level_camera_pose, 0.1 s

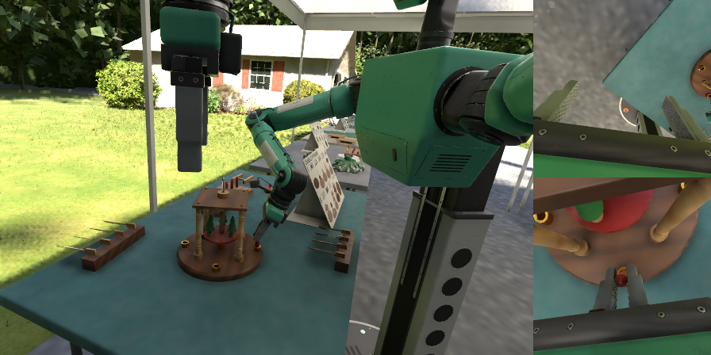R 6 441 792, -42 91 -1, -2 0 100, 14. L -73 65 307, 0 100 0, -16 0 99, 110. Base. Camera 515, 2 30 95, 100 -8 0
R502610448458591499498500600014 L482516327500600500484500599110 B500500500

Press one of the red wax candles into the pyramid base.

R502610448458591499498500600027
